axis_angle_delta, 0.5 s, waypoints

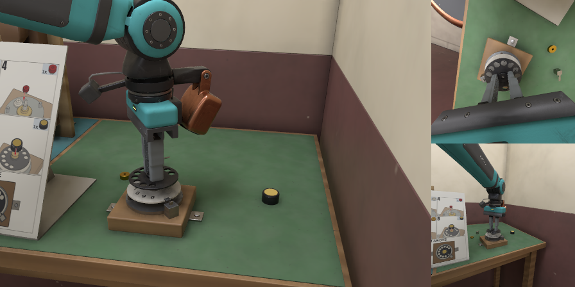R 279 -380 887, 0 0 -100, 92 40 0, 21. Camera -291 -452 1189, 91 -4 -41, -4 -100 2

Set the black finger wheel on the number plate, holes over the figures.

position: 0.0 0.0 -1.1; gripper: 1.3
